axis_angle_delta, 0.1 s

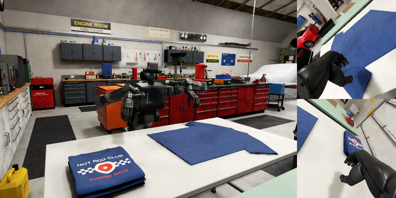R 542 -419 952, 5 -11 -99, 92 -38 8, 40, tips 15 19 124, 21 74 125, 4 75 125, -12 76 122, -27 78 109. L 444 189 966, 0 0 -100, -100 0 0, 40, tips 15 -20 124, 21 -74 125, 4 -75 126, -12 -76 122, -27 -78 109. Base. Camera 1659 -842 1287, -88 45 -16, 45 89 1

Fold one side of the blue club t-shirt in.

right position: -0.6 4.0 -2.1; rotation: 0.26 0.13 0.96 5.2; gripper: 4.2; thumb: 0.0 -0.1 0.0; index: 0.0 0.1 0.0; middle: 0.0 0.1 0.0; ring: 0.0 0.0 0.0; little: 0.0 0.1 0.0
left position: -0.9 1.9 -2.4; rotation: 0.95 0.32 0.00 0.1; gripper: 4.2; thumb: 0.0 0.1 0.0; index: 0.0 -0.1 0.0; middle: 0.0 0.0 0.0; ring: 0.0 0.0 0.0; little: 0.0 -0.1 0.0
base: 0.0 0.0 0.0
